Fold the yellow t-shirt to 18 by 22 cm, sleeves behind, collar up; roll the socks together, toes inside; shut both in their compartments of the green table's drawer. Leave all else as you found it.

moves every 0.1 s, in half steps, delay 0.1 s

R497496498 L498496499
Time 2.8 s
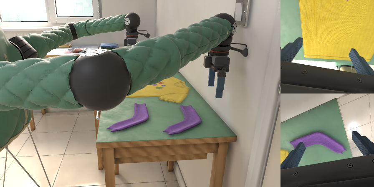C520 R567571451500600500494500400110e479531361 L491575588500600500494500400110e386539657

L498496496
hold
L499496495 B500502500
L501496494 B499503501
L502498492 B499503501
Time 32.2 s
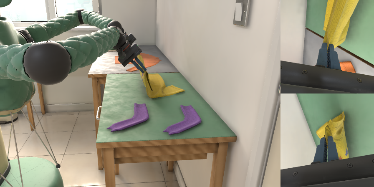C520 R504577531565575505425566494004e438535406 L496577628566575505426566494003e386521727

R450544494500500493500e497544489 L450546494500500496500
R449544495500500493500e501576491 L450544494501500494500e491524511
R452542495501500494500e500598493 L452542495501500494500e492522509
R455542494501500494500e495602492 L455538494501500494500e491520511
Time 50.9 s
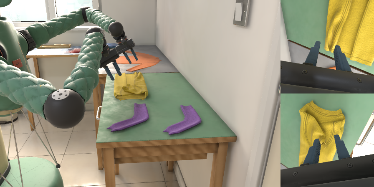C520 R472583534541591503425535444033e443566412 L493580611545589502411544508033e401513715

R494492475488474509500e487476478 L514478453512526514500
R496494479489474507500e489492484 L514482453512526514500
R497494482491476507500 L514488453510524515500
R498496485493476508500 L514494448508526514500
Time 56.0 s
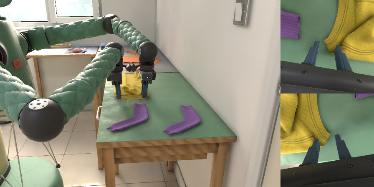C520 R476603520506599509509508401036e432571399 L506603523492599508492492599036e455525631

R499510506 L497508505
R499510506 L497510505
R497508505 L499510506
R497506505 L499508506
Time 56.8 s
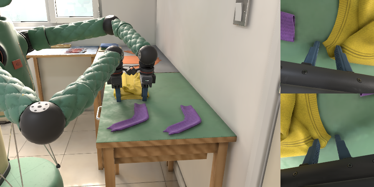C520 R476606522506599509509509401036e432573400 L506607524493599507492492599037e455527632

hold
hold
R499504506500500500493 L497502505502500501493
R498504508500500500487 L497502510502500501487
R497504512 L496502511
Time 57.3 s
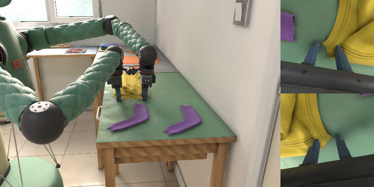C520 R476607522506599509509509401036e432573400 L506607524493599507492492599029e455528633

R496504514500500500480 L496502514503500499487
R498504515 L496502511
R497504512501500498474 L496502511502500501494
R497504512 L496502511
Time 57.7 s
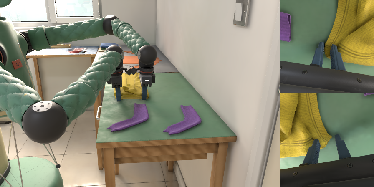C520 R476607524506599509509509401017e433573402 L505607526493599508492492599011e455528634

R497502510500500500491 L498502511502500501495
R498502508500500500495 L498502508500500500495
R498502508 L499502506
hold
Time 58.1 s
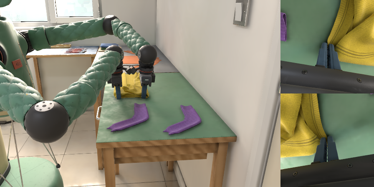C520 R475607525507599510508509401004e434574403 L505607528492599508492492599003e455528635

L498502503
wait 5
R497494505497500501500 L499494506
R498486508496500500500 L498484511498500499500
R497476512494500499500 L498474515496500500495e497498512
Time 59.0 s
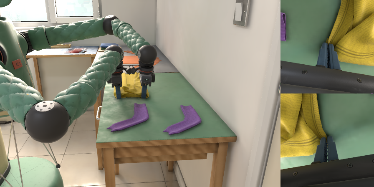C520 R475606526506599510508509401003e435573403 L505606528492599508492492599002e454528636

R494470518494500499500 L497466517493500500500e496492514
R494462522491500499500 L495460520491500499500e495498525
R495458525491500499500 L495456525491500499500e492502533
R496452530488500497500 L495452532488498500500e490502541
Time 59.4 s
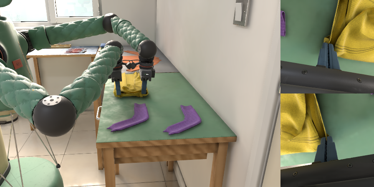C520 R475600529507600504508503400002e441569410 L505600532493600503492497600001e452524644

R496450535486500496500e540446547 L496450535486500501500e488500544
R494446541486500496500e540410550 L495446539486500501500
R494446541486502496500e534390548 L494448541486500501500e496502526
R493448543486502496500e531388553 L493448543486498501500e484510551
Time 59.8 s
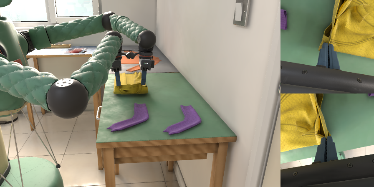C520 R475590536509599495508494401002e448552419 L504590539492599493492506599001e448521655

R495450544485500498500e528404558 L495450544484498500500e482514554
R495448548487500499500e525406564 L496450549486500501500e479512555
R494448553487500499500e521394571 L495450551486500501500e477510554
R493454551486500496500e516396575 L493454554486500501500e475514557
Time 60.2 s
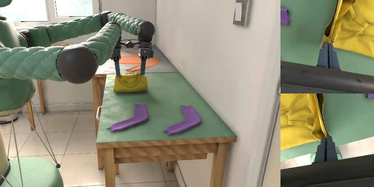C520 R474580546511598485507484402002e453529432 L504580548492598483491516598001e443522668

R493460554486500496500e512404582 L492460556484500500500e475518557
R491468558486502496500e512416586 L492468556484500500500e474522556
R493470559484502495500e508416593 L494472557483498501500e472526555
R493476559483500497500e504424595 L493476559485498502500e472528555
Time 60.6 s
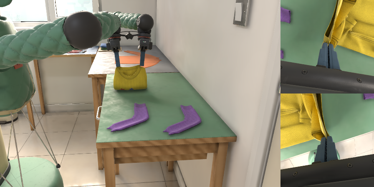C520 R473573557513596474506473404002e455509449 L503572560492596472491527596001e436524681

R492476560485500498500e505440598 L492480560485500502500e469532556
R491482562485500498500e500440602 L492482560484500500500e467534555
R492488560484500495500e497448603 L493490559484500500500e466536554
R493496559483500497500e496458605 L492496560484500500500e464538553
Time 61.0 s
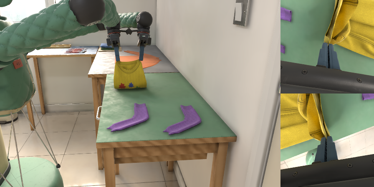C520 R472569570515592463506462408002e454494469 L502569573492592461490538592001e428529694

R493506559483502497500e491460613 L494504561482498499500e462544552
R494514561483502497500e493474614 L494516561482498499500e461548554
R493520563483500497500e490478619 L492520560482498499500e460550551
R493526559484500500500e486480622 L493524559482500499500e461552547
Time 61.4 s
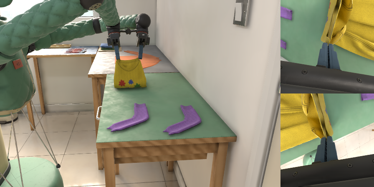C520 R471571581516587453504452412002e452487486 L501570584493587452490548587001e420534704

R493526554484502500500e489496612 L493526554482500499500e461550542
R493528551483502497500 L494532553482498499500e460548539
R493532551483500497500 L494534553482498499500
R494536550483500497500 L494536550482500499500
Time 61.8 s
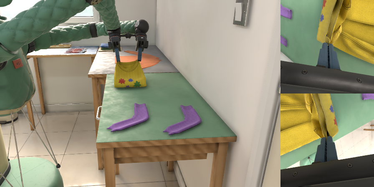C520 R470577594516580442503441419002e449484508 L500577596494580441490559580001e411543714

R495540548483500497500 L493538547482500499500
R493538543485500498500 L494536541485498498500
R495534536487500499500 L495534536487498499500
R496532530489500498500 L495532532488500500500e477534515
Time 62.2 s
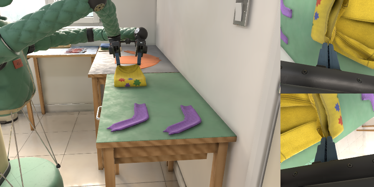C520 R469585604517572433502432427002e448491526 L499585607495572431490568573001e402552721

R495528527490500497500 L495528527489500498500e482528510
R495526525492500498500 L496524523491500499500e482526510
R496524523491500499500 L497522521491500499500e486524508
R497520517 L498520520493500500500e490522506
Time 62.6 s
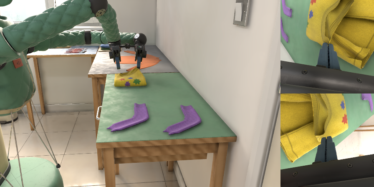C520 R468592610517567428501426432001e447497537 L498591613495567426490574567001e397557724

R498508508 L498508511e497514501
R497500501498500499500 Le505510496
hold
R498498499500500500500
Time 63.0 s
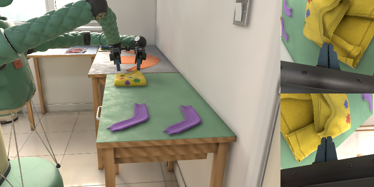C520 R468594613517564425500424435001e447500542 L498594616495564424490576564001e395559726

R499496497
hold
hold
R498496499 L498500499
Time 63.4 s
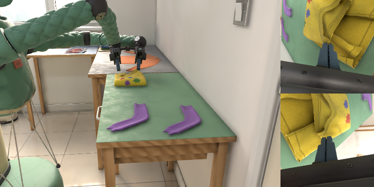C520 R468594613517564425501424435001e447500542 L498594616495564424490576565001e395559726

R498494499503500499500 L500506500503500499500
R497492498504500500500 L502510504
R498490496506500501500 L502512504504500500500
R498490496506500501500 L502510504504500500500
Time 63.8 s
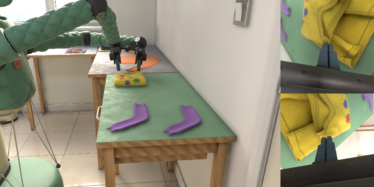C520 R468594613517566427501425433001e447499541 L499596617495565424490575565001e395560726

R498490496509500501510 L501506503506500501510
R498490496511500502500 L500500504509500501500
R500488496512500500520 L500494504512500500521
R498488496513498501500 L499490502513500501500
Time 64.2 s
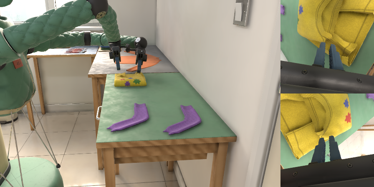C520 R468592613516571431501430429020e448498537 L499598618495569428489571569021e396559725

R498488496516498500506 L497488501516502500506
R499488495520500502500 L498482499521502501500
R500488493521500503506 L499476497523500500506e525466485
R500488493525500505500e518506455 L500470496528500500500
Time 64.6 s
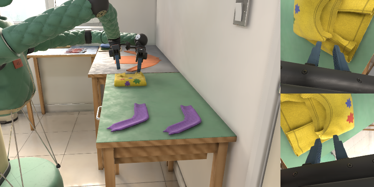C520 R468590612516580442503441420034e451496527 L500595618494579439490561579034e399553723

R497488494527498505506e518506450 L498468496530502501506
R497488494527498505500e520510447 L499472495530502501500
R498492492527500505500e520516447 L499480495528500500500
R501496491527500505500 L499488490528500500500
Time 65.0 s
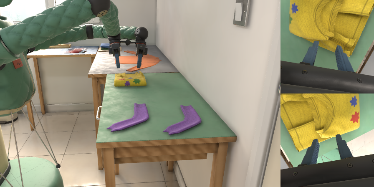C520 R468589611514589456505455411040e453495518 L499591617493588454490545589040e403546720

R500498488526498504500 L498494487528502500500
R499502486526498504500 L499498483530502501500
R500502484528500503500 L500498481530502501500
R499504483528500503500 L498498476528502500500
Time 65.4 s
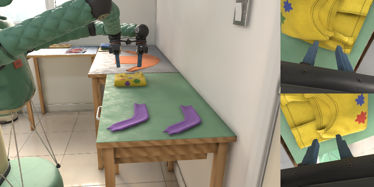C520 R468589609512596473507472404040e456497504 L500590615492596472490527596040e409540715

R500502481527500505500 L498500476527502502500
R499502483524498503500 L498500476525500501500
R500504484521498503500e510528448 L499500478523500500500
R498502487520498502500 L498500480519502500500
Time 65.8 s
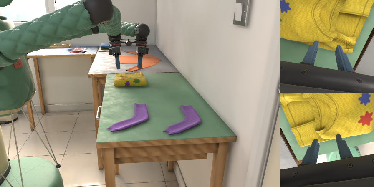C520 R469590606510599492508491401040e459501490 L500591610492599491491509599040e416535708

R500500488515500502500 L499496483514502499500
R500498493509500501500 L499496490509500501500
L498498496e512498488
hold
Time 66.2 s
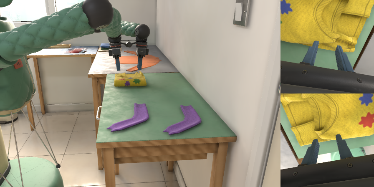C520 R469591604509600501509500400040e459504481 L500591608491600500492500600040e421531703

hold
hold
hold
R499496495 L499496495
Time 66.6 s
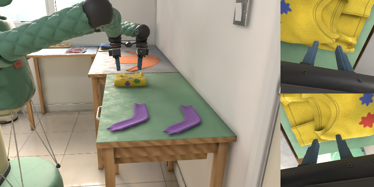C520 R469591604509600501508500400040e459504481 L500591608491600500492500600040e421531703

R499496495 L499496495
R499498495 L499496495
hold
hold
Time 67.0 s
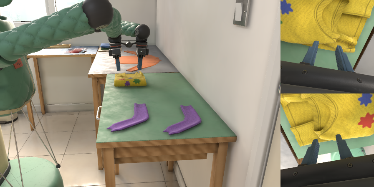C520 R469591603509600501508500400040e459504481 L500591607491600500492500600040e421531702

R498496499
R498498499 L497500498
R497504498 L495506497
R497512498 L493512496499500502500
R496518500 L491516495
R496522500501500498500 L491520495
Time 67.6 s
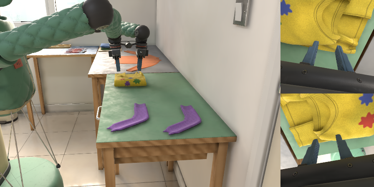C520 R469592603509600501508500400040e460505481 L499593607491600499492500600040e421532703

R494522499 L490522497
R494522499 L490522497502500501500
R496522500 L490520497501500503500
R498518499499500497500 L493518496e510514492
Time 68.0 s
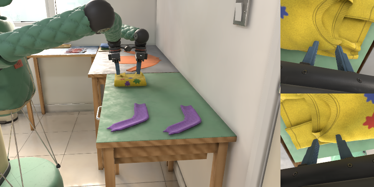C520 R468598604510600501508500400040e461508482 L497598607490600500492500600040e421535703

R497516498 L497516498e505508496
R497512498 L497512498
R498512499e505512508 L497512498
R498510499 L498512496
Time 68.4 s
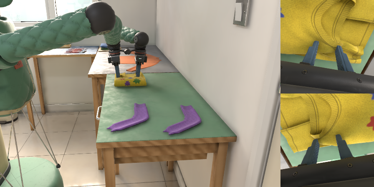C520 R468602604511599501508500400040e461509483 L497602607489599499492500600040e421535703

R498508499 L499510497
R498508499 L498508499
R499506497 L498506499
R499504497 L498504499
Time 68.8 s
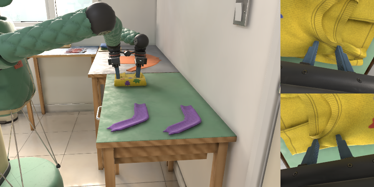C520 R468604604511599501508500400040e461510483 L497605606489599499492500600040e422537703

hold
R498500499
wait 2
R497500501502500501493 L497500501500500500493
R497500505502500501490 L497500505500500500490
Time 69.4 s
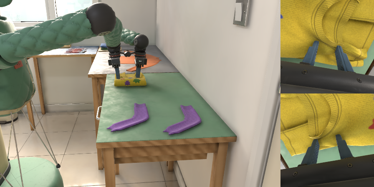C520 R468605604511599500508500400040e462510484 L497605606489599499492500600040e422537703

R498500508500500500493 L498500508501500498490
R498500508500500500490 L498500508501500498490
R496500507 L497498510502500501490
R496498507502500501491 L498498508502500501490
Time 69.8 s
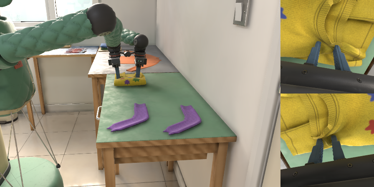C520 R468605605510599500508500400021e462510485 L497605608490599499492501600029e420537704

R498498508 L498500508502500501492
R498500508501500498494 L498500508500500500490
R498500508501500498494 L498498508500500500493
R497498505 L496498507503500499494
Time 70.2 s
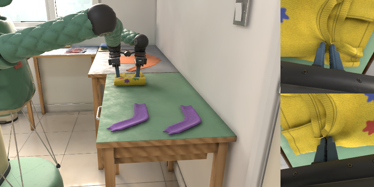C520 R468605607511599501509500400003e462511487 L497605610489599498492501600005e419538705

R498498503 L498500503503500499500
hold
hold
L497498501500500500490
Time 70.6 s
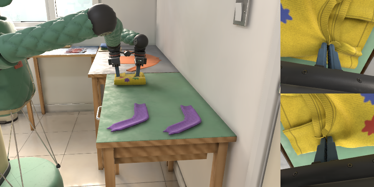C520 R468605608511599501509500400003e462511487 L497605610490599499492500600005e419538705

hold
hold
hold
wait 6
R498492499 L498494499
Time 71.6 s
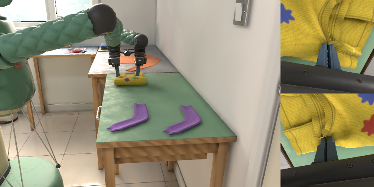C520 R468605608511599501509500400003e462511487 L497605611490599499492500600004e419538706

R497486501 L498488499
R497482501 L497482501
R497480501 L497478501
R499478502 L500478500
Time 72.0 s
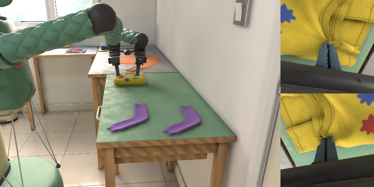C520 R468602608511599501509500400003e462510487 L496602611490599499492500600004e419537706

R499480502 L500480500
R499486502500500500495 L499484502
R498490503 L498488503
R497490505497500501500 L500490504498500499500
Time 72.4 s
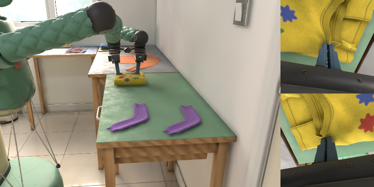C520 R468600609511599501508500400002e461509487 L497600612490599499492500600004e418536706

R496490507496500500500 L500490507496500500500
R495490509496500500500e499498525 L499490509
R497490510496500500500 L499492509496500500500e499504502
R498492508 L499492509496500500500
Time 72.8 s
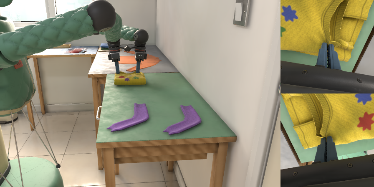C520 R467598611510599498508497400002e460506491 L497598614490599496492503600004e417536708

R497492510496500500500 L501492510496498500500
R497494510 L500492512496498500500
R497494512497500498500 L500492512
R497496510 L498494511497500498500
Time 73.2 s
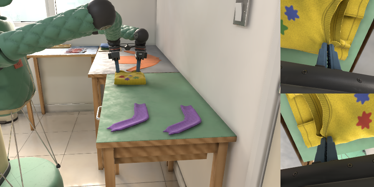C520 R467597614511599495508494401002e460506495 L497597616490599493491506599004e414536710

R497496510498500499500 L499496509
R498498508 L499498509
R498500511 L499500509
R497502510 L499504509
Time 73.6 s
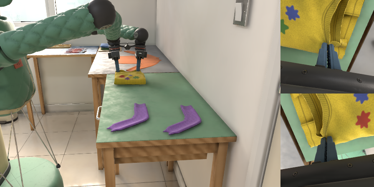C520 R467598616511599494508493401002e460506498 L498597619491599492491507599004e413537711

R497504510 L499504509
R498504508 L499504509
R497504505 L499502506500500500500
R496502502
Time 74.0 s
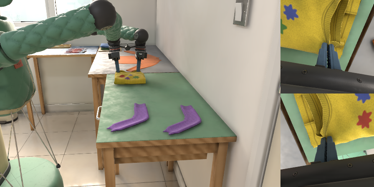C520 R467599618511599494508493401002e460507500 L498599621490599492491507599004e412538712

L498498499
R498496499
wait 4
R498498499
hold
hold
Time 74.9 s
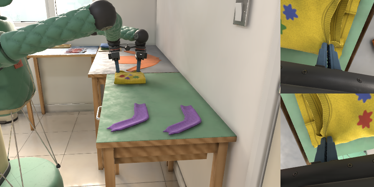C520 R467599618511599494508493401002e460507500 L498599621490599492491507599004e412538712

hold
R497504498502500501500 L499502497503500499500
R497510498504500500500 L498510499504500500500
R498518499507500500500 L498518499506500501500
R498518499509500501500 L500520500509500501500e519504483
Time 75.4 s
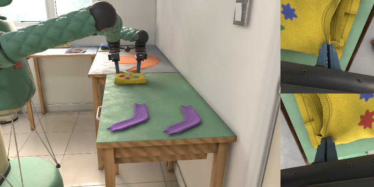C520 R466602619511599497508496400002e461509499 L498602621490599495491504600004e413538712

R497516498 L501516498e515500486
R498512496506500501510 L499510497505500499510e515502486
R498506496504500500507 L498506499503500499505e513512489
R500500496503500499513 L498502496502500501511
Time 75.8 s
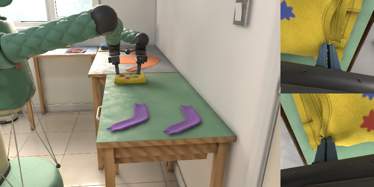C520 R466605618510599501508500400011e462512497 L498605621490599499491500600014e414538710

R500498493 L498498492
R499500490500500500509 L500498488500500500509
R500498488 L501498487
R499498486500500500507 L499498486500500500508
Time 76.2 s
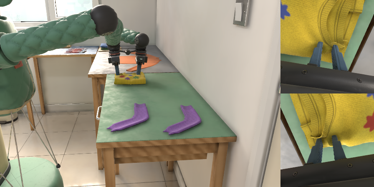C520 R466605617510599501508500400023e462512496 L498605620489599499491500600022e415538710

R499498486 L498498487
R498498487500500500508 L498498487500500500508
R499498490 L499498490
R499498490e501504503 L499498490
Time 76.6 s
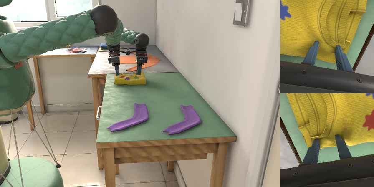C520 R467605615510599501508500400037e462512494 L498605618489599499491500600038e417538708

R500492493 L498492492500498500500
R499484495 L497484494501496498500
R499476495499500497500 L499474495501492498500
R498466496500500496503 L498466496502490501503
